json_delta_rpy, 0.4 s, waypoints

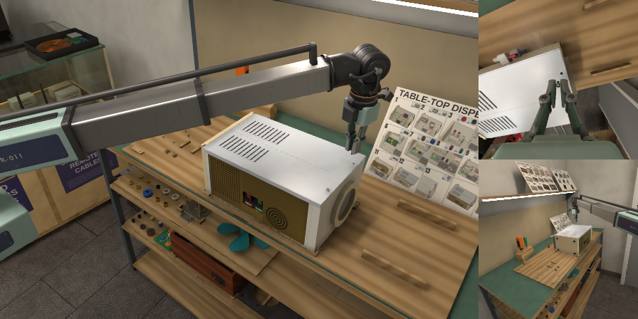R 789 -619 244, 0 0 -100, -26 -96 0, 8. Base. Camera -32 -926 829, 61 52 -60, 63 -77 -2

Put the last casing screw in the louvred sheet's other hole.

{"arm": {"position": {"x": 1.9, "y": -9.2, "z": -15.4}, "rotation": {"roll": -0.3, "pitch": -0.1, "yaw": 0.1}, "grip": 0.00}, "base": {"forward": -0.5, "left": 0.0, "turn_left": 0.0}}
